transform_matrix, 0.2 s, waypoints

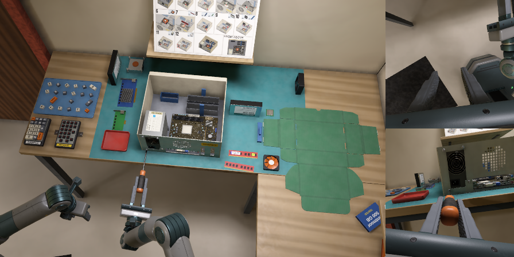R 698 121 872, 100 0 3, 1 -96 -28, 29. L 499 318 962, 0 0 -100, -12 -99 0, 50. Base. Camera 206 -177 2401, 45 6 -89, 11 -99 -1
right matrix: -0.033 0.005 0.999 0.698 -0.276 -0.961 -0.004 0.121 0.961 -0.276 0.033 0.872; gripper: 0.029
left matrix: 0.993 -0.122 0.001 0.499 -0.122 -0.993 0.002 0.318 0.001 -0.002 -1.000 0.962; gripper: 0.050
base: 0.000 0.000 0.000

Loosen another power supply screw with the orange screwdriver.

right matrix: -0.041 0.005 0.999 0.701 0.279 -0.960 0.016 0.122 0.959 0.280 0.038 0.873; gripper: 0.020
left matrix: 0.993 -0.122 0.000 0.499 -0.122 -0.993 0.002 0.318 0.000 -0.002 -1.000 0.962
